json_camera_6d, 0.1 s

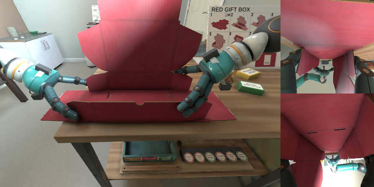R 104 -14 339, -77 47 43, -9 59 -80, 126, tips 0 -95 132, 12 96 133, -12 94 134. L -177 12 354, 82 44 36, -2 -61 79, 126, tips 0 75 145, 12 -71 147, -12 -81 141. Base. Head -4 37. Camera 255, 0 -80 -60
{"right": {"position": [0.104, -0.014, 0.339], "rotation": [0.631, 0.655, 0.415, -0.090, 0.594, -0.800], "gripper": 0.126, "thumb": [0.000, -0.095, 0.132], "index": [0.012, 0.096, 0.133], "middle": [-0.012, 0.094, 0.134]}, "left": {"position": [-0.177, 0.012, 0.354], "rotation": [-0.575, 0.656, 0.489, -0.022, -0.610, 0.792], "gripper": 0.126, "thumb": [0.000, 0.075, 0.145], "index": [0.012, -0.071, 0.147], "middle": [-0.012, -0.081, 0.141]}, "base": [0.000, 0.000, 0.000], "head": [-0.070, 0.646]}

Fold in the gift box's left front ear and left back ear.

{"right": {"position": [0.103, -0.013, 0.339], "rotation": [0.629, 0.657, 0.415, -0.089, 0.591, -0.802], "gripper": 0.126, "thumb": [0.000, -0.094, 0.133], "index": [0.012, 0.093, 0.135], "middle": [-0.012, 0.094, 0.134]}, "left": {"position": [-0.178, 0.011, 0.353], "rotation": [-0.575, 0.656, 0.489, -0.021, -0.609, 0.793], "gripper": 0.122, "thumb": [0.000, 0.068, 0.148], "index": [0.012, -0.064, 0.150], "middle": [-0.012, -0.076, 0.144]}, "base": [0.000, 0.000, 0.000], "head": [-0.070, 0.646]}
